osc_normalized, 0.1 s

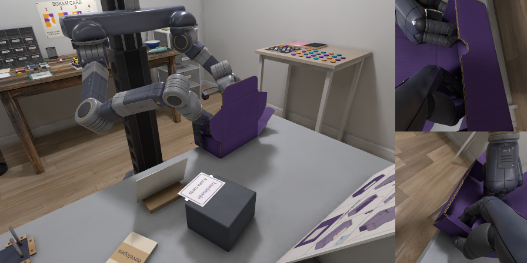R 541 -42 24, 4 -5 -100, -9 99 -6, 5, tips 16 35 123, 23 55 123, 6 55 121, -10 43 52, -22 42 51. L 568 108 24, 50 32 -81, -55 84 0, 4, tips 17 -39 123, 23 -59 124, 9 -57 125, -10 -43 56, -22 -42 51. Base. Camera 1104 -466 473, -71 50 -50, 60 80 -5

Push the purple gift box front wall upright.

[0.000, 0.000, 0.000, 0.000, 0.000, 0.000, 1.00, 0.000, 0.000, 0.000, 0.000, 0.000, 0.000, 0.000, 0.000, 0.000, 0.000, 0.000, 0.000, 0.000, 0.000, 0.000, 0.002, -0.005, 0.032, 0.000, 0.000, 0.000, 0.68, -0.005, 0.036, 0.000, 0.001, -0.047, 0.003, -0.004, -0.037, 0.000, 0.002, 0.016, 0.023, -0.004, 0.002, 0.023, 0.000, 0.000, 0.000]
